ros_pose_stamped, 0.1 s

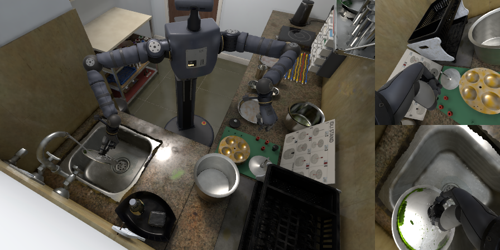R 385 -636 45, 63 -62 -47, -51 12 -85, 31, tips 14 27 124, 24 71 125, 6 75 125, -10 43 56, -22 42 51. L 585 208 244, 1 0 -100, -100 -9 0, 0, tips 21 -44 80, 17 -47 124, 6 -44 75, -10 -40 66, -22 -39 60. Base. Camera 1012 -303 1028, -56 16 -81, 26 96 1
right_pose: {position: {x: 0.3847, y: -0.6358, z: 0.0454}, orientation: {x: -0.438, y: 0.737, z: -0.497, w: 0.132}}
right_gripper: {position: 0.0307}
right_thumb: {thumb_x: 0.0144, thumb_y: 0.0269, thumb_z: 0.1240}
right_index: {index_x: 0.0241, index_y: 0.0706, index_z: 0.1254}
right_middle: {middle_x: 0.0060, middle_y: 0.0746, middle_z: 0.1249}
right_ring: {ring_x: -0.0101, ring_y: 0.0430, ring_z: 0.0559}
right_little: {little_x: -0.0217, little_y: 0.0415, little_z: 0.0512}
left_pose: {position: {x: 0.5852, y: 0.2084, z: 0.2443}, orientation: {x: 0.737, y: -0.676, z: 0.004, w: 0.000}}
left_gripper: {position: 0.0000}
left_thumb: {thumb_x: 0.0214, thumb_y: -0.0440, thumb_z: 0.0804}
left_index: {index_x: 0.0173, index_y: -0.0471, index_z: 0.1243}
left_middle: {middle_x: 0.0060, middle_y: -0.0435, middle_z: 0.0745}
left_ring: {ring_x: -0.0101, ring_y: -0.0400, ring_z: 0.0663}
left_little: {little_x: -0.0225, little_y: -0.0389, little_z: 0.0598}
base: {forward: 0.0000, left: 0.0000, turn_left: 0.000}

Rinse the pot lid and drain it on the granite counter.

right_pose: {position: {x: 0.3874, y: -0.6316, z: 0.0461}, orientation: {x: -0.418, y: 0.749, z: -0.493, w: 0.145}}
right_gripper: {position: 0.0158}
right_thumb: {thumb_x: 0.0180, thumb_y: 0.0546, thumb_z: 0.1140}
right_index: {index_x: 0.0219, index_y: 0.0545, index_z: 0.1212}
right_middle: {middle_x: 0.0058, middle_y: 0.0615, middle_z: 0.1214}
right_ring: {ring_x: -0.0102, ring_y: 0.0433, ring_z: 0.0557}
right_little: {little_x: -0.0212, little_y: 0.0413, little_z: 0.0514}
left_pose: {position: {x: 0.5851, y: 0.2087, z: 0.2443}, orientation: {x: 0.737, y: -0.676, z: 0.004, w: 0.000}}
left_thumb: {thumb_x: 0.0213, thumb_y: -0.0440, thumb_z: 0.0804}
left_index: {index_x: 0.0170, index_y: -0.0479, index_z: 0.1248}
left_middle: {middle_x: 0.0058, middle_y: -0.0440, middle_z: 0.0740}
left_ring: {ring_x: -0.0101, ring_y: -0.0400, ring_z: 0.0662}
left_little: {little_x: -0.0221, little_y: -0.0389, little_z: 0.0602}
base: {forward: -0.0001, left: 0.0000, turn_left: 0.000}
